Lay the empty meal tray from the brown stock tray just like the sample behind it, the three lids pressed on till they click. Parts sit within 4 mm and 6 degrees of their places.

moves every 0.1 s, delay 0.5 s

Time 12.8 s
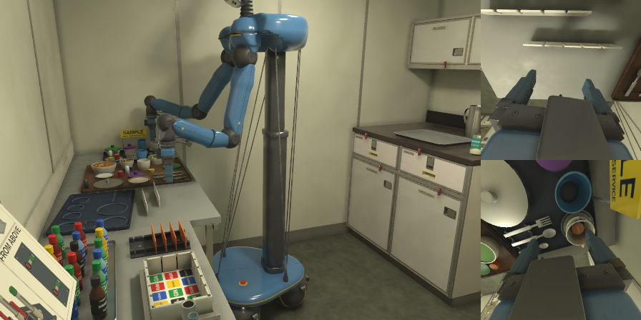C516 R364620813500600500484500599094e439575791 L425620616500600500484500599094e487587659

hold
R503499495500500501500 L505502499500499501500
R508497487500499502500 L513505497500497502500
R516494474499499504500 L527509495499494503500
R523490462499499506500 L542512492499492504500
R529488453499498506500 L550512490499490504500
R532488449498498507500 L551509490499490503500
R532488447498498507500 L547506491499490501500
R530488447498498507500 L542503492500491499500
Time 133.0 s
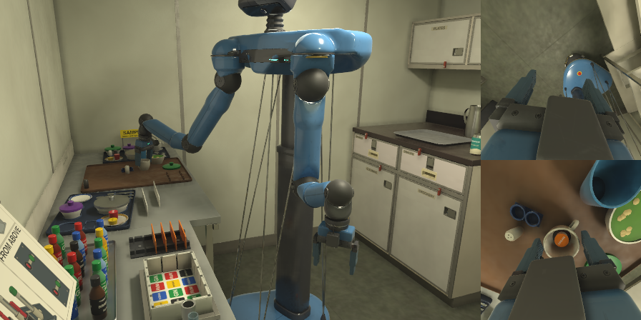C516 R370634721484598508545500589077e442595672 L566649489500600500412500548094e557613565

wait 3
R500491496
R499484489
R497486469500501500500
R496493449
R494496439500502500500
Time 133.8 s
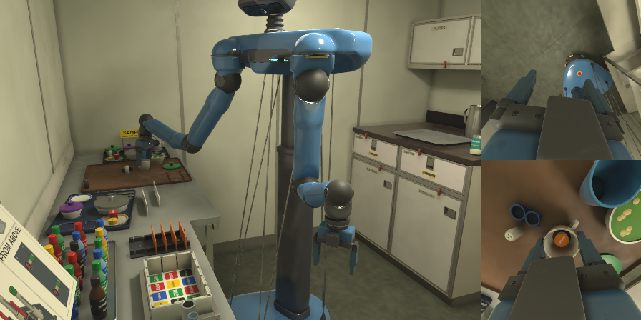C516 R370634721484598508545500589064e443595672 L566649489500600500412500548094e557613565

R492497436
R490498435500502499500
R488498436
R485497437499501500500
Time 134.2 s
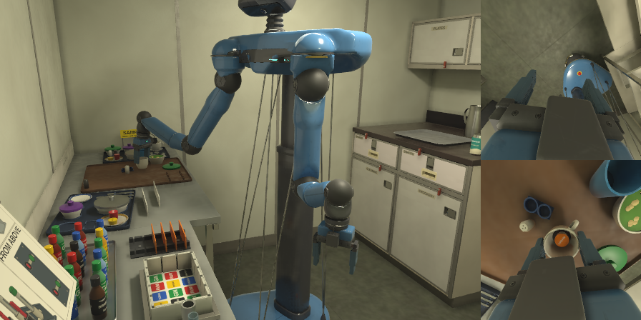C516 R369629712484598508546500589064e443597670 L566649489500600500412500548094e557613565

R483497438499502501500
R481497438
R479497438499502500500
R477498439
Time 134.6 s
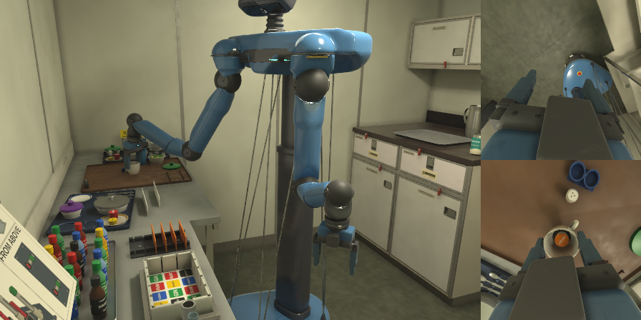C516 R365628684485598509548499588064e444601657 L566649489500600500412500548094e557613565

R475498440500502500500
R473497442
R471496444500501501500
R473497450499502501500
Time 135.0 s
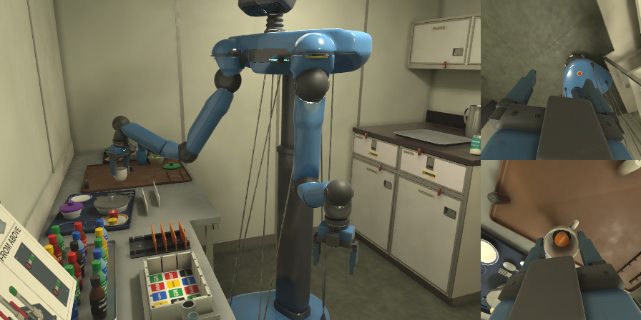C516 R358627660485598509550500587064e440600647 L566649489500600500412500548094e557613565

R476498458
R480498468
R484497476500501500500
R489498483
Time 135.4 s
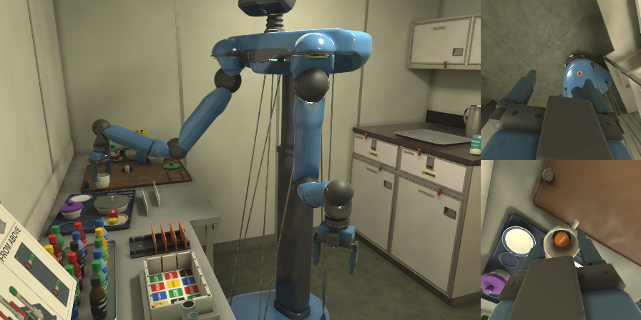C516 R345626630486599510553499585064e431594636 L566649489500600500412500548094e557613565

R493498489
R496499494
R498499497
R499499499
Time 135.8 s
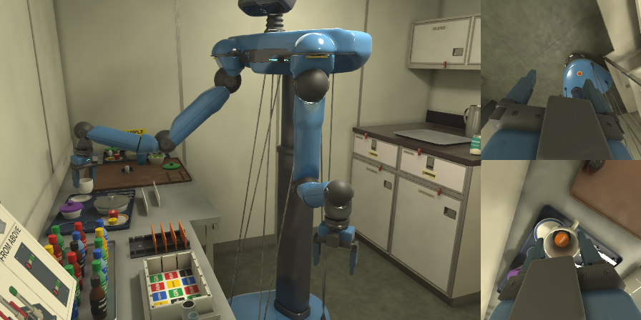C516 R335626613486599510555500584064e421583627 L566649489500600500412500548094e557613565

hold
hold
hold
hold
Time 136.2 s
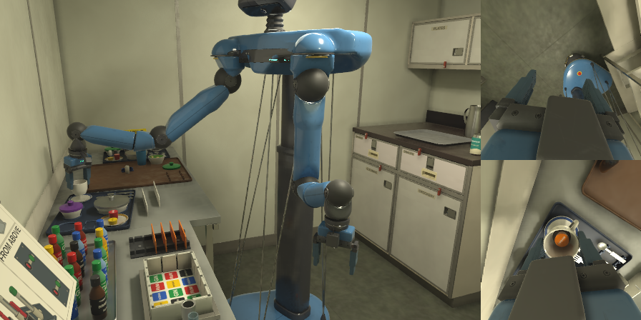C516 R332625609486599510555500583064e417578623 L566649489500600500412500548094e557613565

hold
hold
R500499501
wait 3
R501506500
R501513500
R501515500
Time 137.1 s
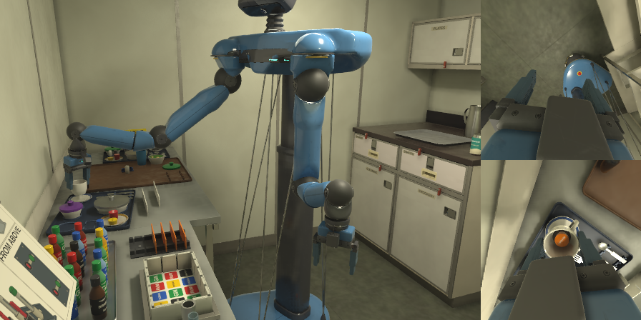C516 R332625609486599510555500583064e417578623 L566649489500600500412500548094e557613565

R501511500
R501506500
R500503500500500500510
hold
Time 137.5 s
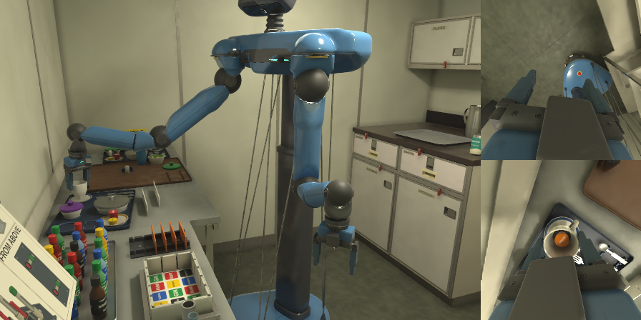C516 R332627609486599510555500583064e417578623 L566649489500600500412500548094e557613565

hold
hold
hold
hold
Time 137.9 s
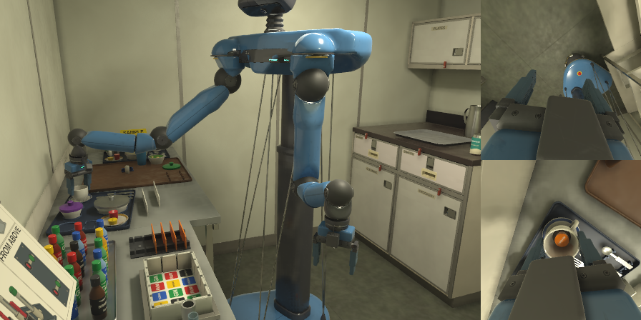C516 R332632609486599510555500583064e418579623 L566649489500600500412500548094e557613565

hold
hold
R500491500
R501479501
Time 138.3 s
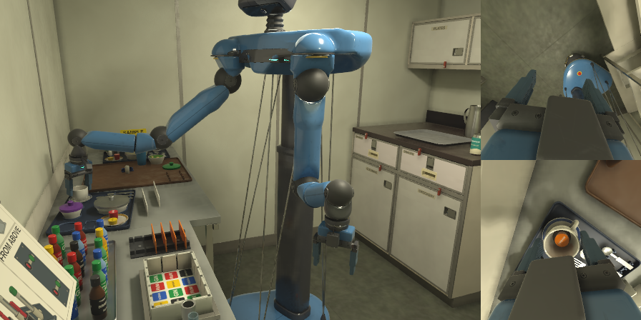C516 R332632609486599510555500583074e418579623 L566649489500600500412500548094e557613565

R502466510499501500500
R504460522499503499500
R507472540499506498500
R509489555499507498500
R510501562498508498500
R510505563498509497500
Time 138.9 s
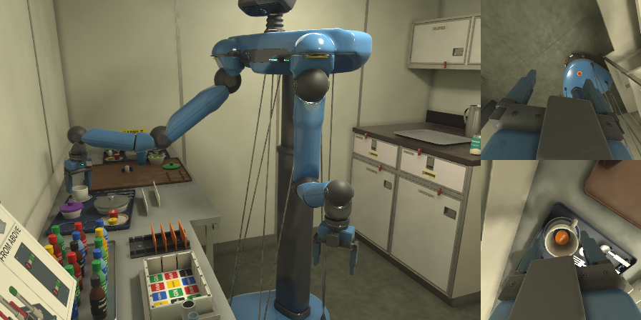C516 R332628609486599510555500583074e417578623 L566649489500600500412500548094e557613565

R510507562498508497500
R510506561499508498500
R511506562499509498500
R510506561498509498500
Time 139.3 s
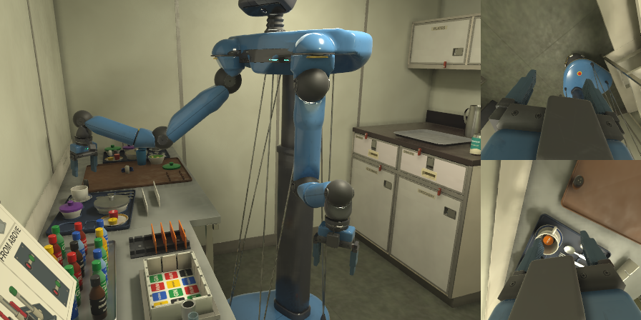C516 R335616625488599509561500579074e418581631 L566649489500600500412500548094e557613565

R510506561498508498500
R510505562498508498500
R510505561498508498500
R509506558498508498500
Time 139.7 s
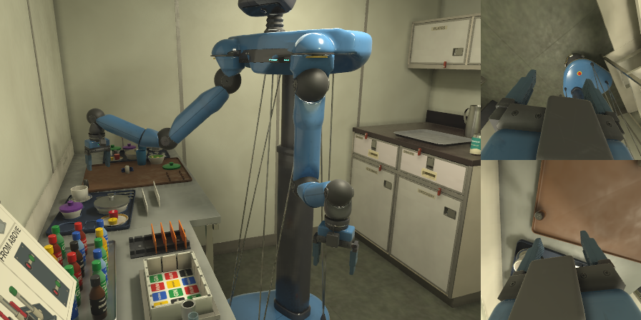C516 R339618649492599507569501572074e420584645 L566649489500600500412500548094e557613565

R508505553498507498500
R508504547499506499500
R506504539499505499500
R505506531499504499500
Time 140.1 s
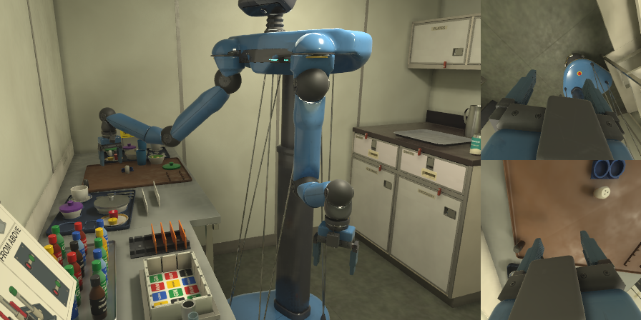C516 R344621679496600504579501561074e421583658 L566649489500600500412500548094e557613565

R503509522500503500500
R502511513500502500500
R501510506500501500500
R501508503
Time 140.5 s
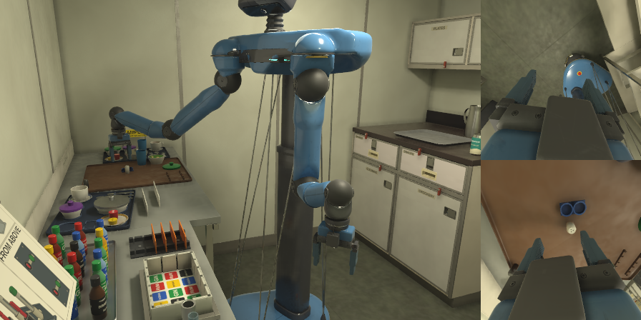C516 R348624703499600501585500552074e421578670 L566649489500600500412500548094e557613565

R501505501
R500502500
hold
R500500500
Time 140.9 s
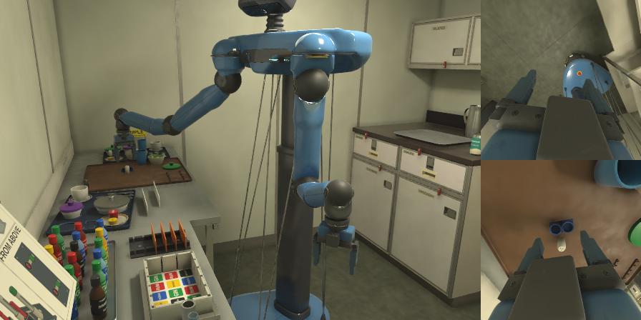C516 R350627713500600500588500548074e421574676 L566649489500600500412500548094e557613565

hold
hold
R500509500500501500500
R499517500
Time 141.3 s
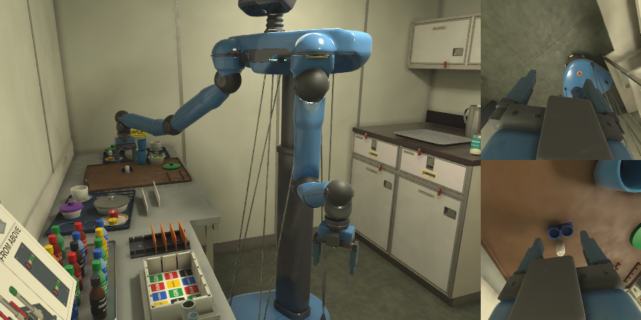C516 R350630714500600500588500548074e421574676 L566649489500600500412500548094e557613565

R500520500
R500519500
R500513500
R500505500
R500501500
hold
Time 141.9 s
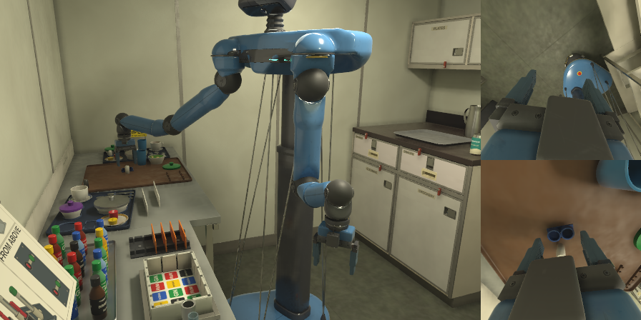C516 R350633714500600500588500547074e421574677 L566649489500600500412500548094e557613565

hold
R500499500500500500481
R500500500
hold
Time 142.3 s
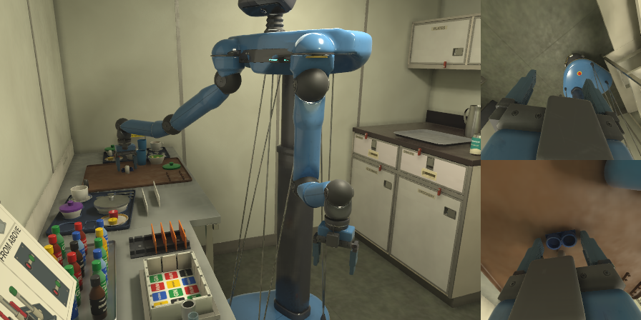C516 R350640714500600500588500547074e420574677 L566649489500600500412500548094e557613565

hold
hold
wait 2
R500500500500500500495
hold
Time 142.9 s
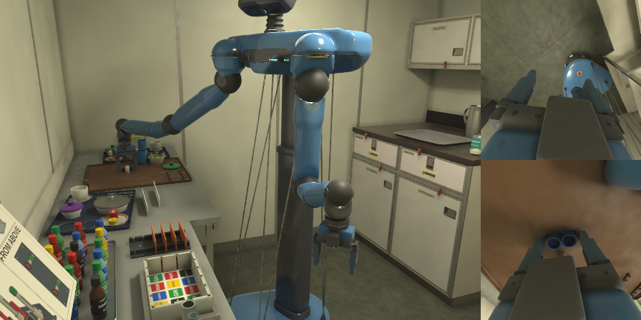C516 R350640714500600500588500547066e420574677 L566649489500600500412500548094e557613565

hold
R500489500
R500477499
R501461495500499501500
R502450488501497502500
R502453473502494504500
R503464458503491506500
R504482445504488508500
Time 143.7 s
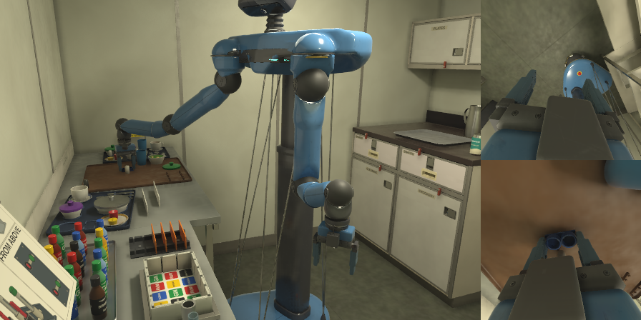C516 R350640714500600500588500547059e421574677 L566649489500600500412500548094e557613565

R504497437504486509500
R504505434503486508500
R505506434502486507500
R505506433501485506500
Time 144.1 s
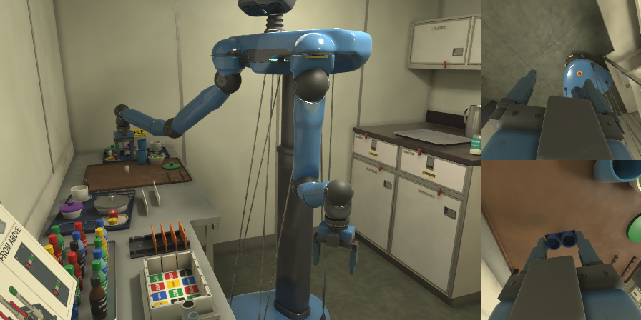C516 R350619708496600502586503551059e423579673 L566649489500600500412500548094e557613565

R506506433500485505500
R506506434500486503500
R506506434500486501500
R506506434500485499500
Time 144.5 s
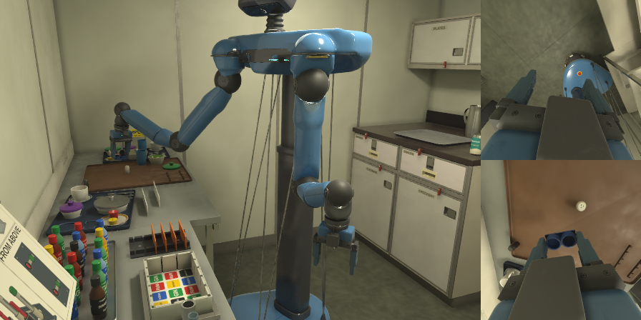C516 R352615686484599506576509565059e431592658 L566649489500600500412500548094e557613565

R507506434500485498500
R508506434500485497500
R508506434500485497500
R508505435500485496500
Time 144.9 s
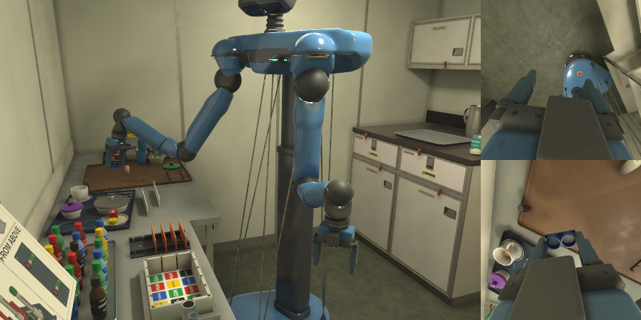C516 R354618657475597503559513580059e439600646 L566649489500600500412500548094e557613565

R508505435500485495500
R508505435501485495500
R509506435502485495500
R509505436502485494500
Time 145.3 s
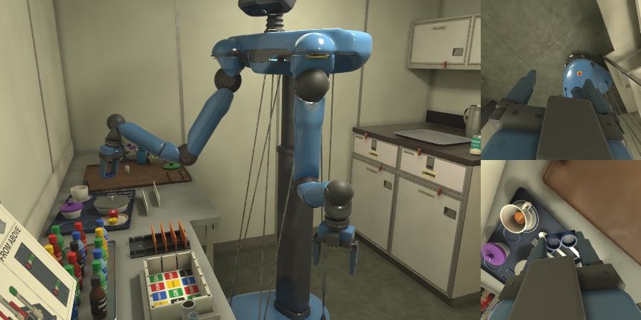C516 R357621624477597498537511592059e441600635 L566649489500600500412500548094e557613565

R508505436502485494500
R507504441502486495500
R507504448502488496500
R506504456502490497500
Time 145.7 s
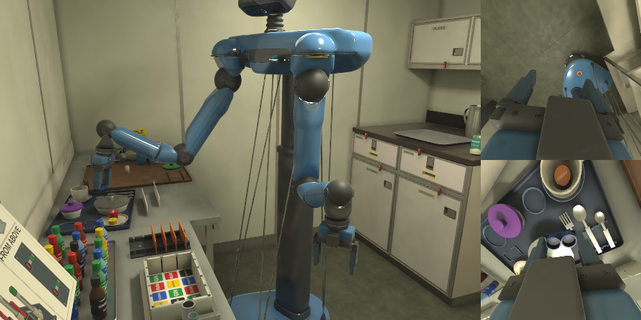C516 R360623595485599495516508598059e438597624 L566649489500600500412500548094e557613565

R505504464502492497500
R503507475501494498500
R502511484501496499500
R501511492500498499500
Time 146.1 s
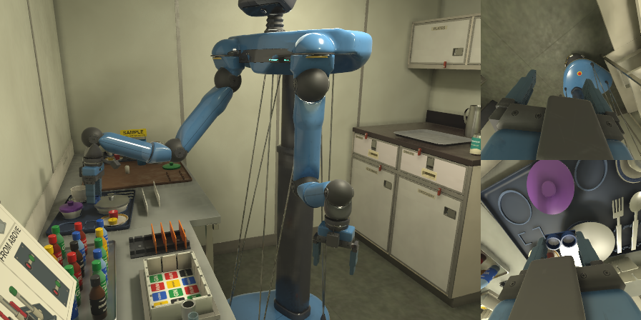C516 R363626567494600497494503600059e433588609 L566649489500600500412500548094e557613565

R500508496
R500506499500500500500
R500503500
hold
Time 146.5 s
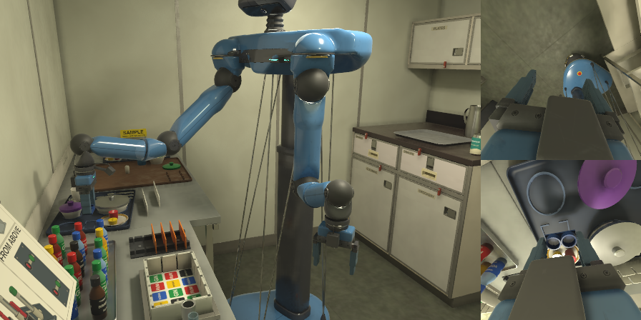C516 R365629551499600499481500598059e429579599 L566649489500600500412500548094e557613565

hold
hold
R501507501
R501514501
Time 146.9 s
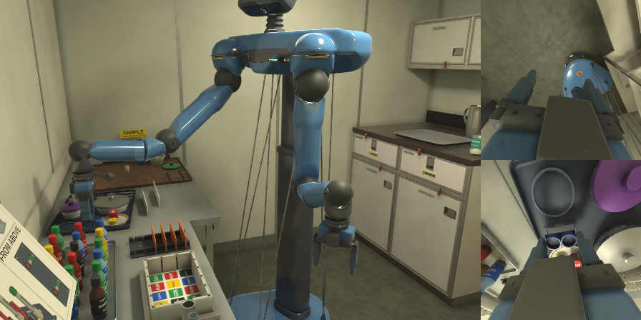C516 R365633548500600500480500598059e429577597 L566649489500600500412500548094e557613565

R501515501
R501512500
R500507500
R500503500500500500511
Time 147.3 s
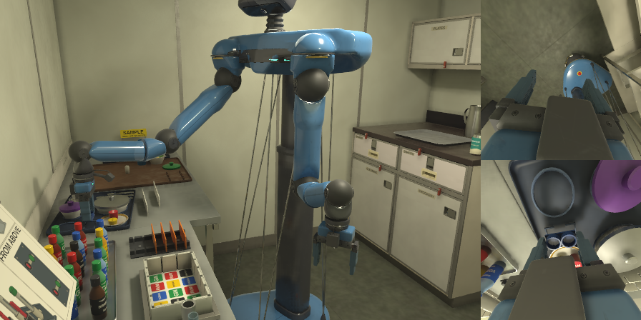C516 R365633548500600500480500598059e429577597 L566649489500600500412500548094e557613565

hold
hold
hold
hold
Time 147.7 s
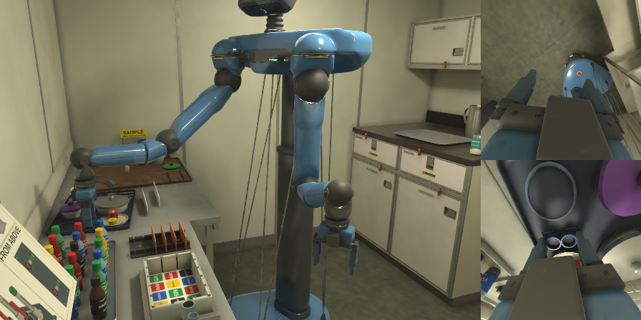C516 R366639549500600500480500598059e429577598 L566649489500600500412500548094e557613565

hold
hold
hold
R500491501
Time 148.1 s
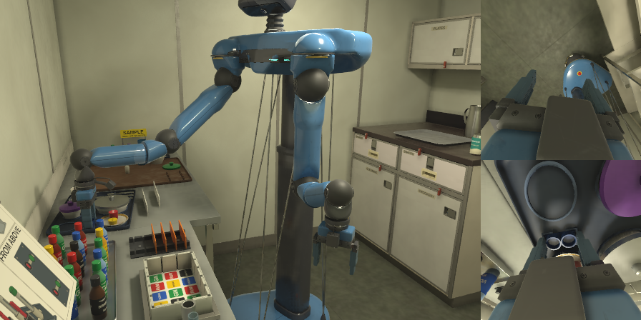C516 R366640549500600500480500598060e429577597 L566649489500600500412500548094e557613565

R500479503
R499467512499501501500
R497462525499503503465
R495474543498505504500
R494490557497506505500
R492499564497506506500
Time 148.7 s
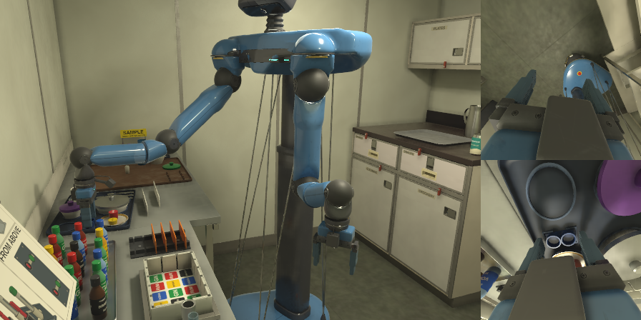C516 R366637549500600500480500598070e429577598 L566649489500600500412500548094e557613565

R492500565498507506500
R493500564498507506500
R493500563499507506500
R493499564500507505500
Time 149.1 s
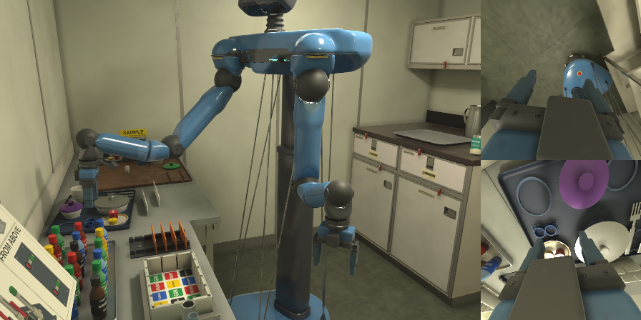C516 R365625559496600498484502599069e431584604 L566649489500600500412500548094e557613565

R493499564500507505500
R493500564500507504500
R493500564501507503500
R493499564502507502500
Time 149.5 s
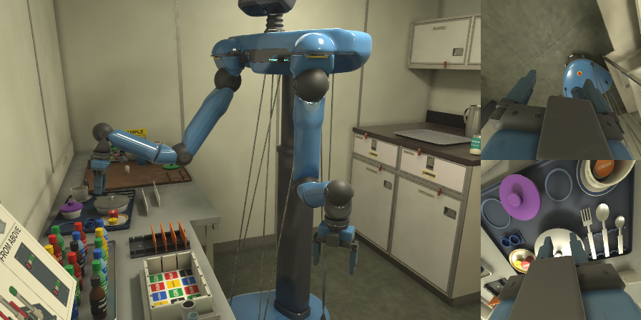C516 R361624591485599494494505600035e438596620 L566649489500600500412500548094e557613565

R494499564502507501500
R494499563502507499500
R495500563502507497500
R495500564502507496500
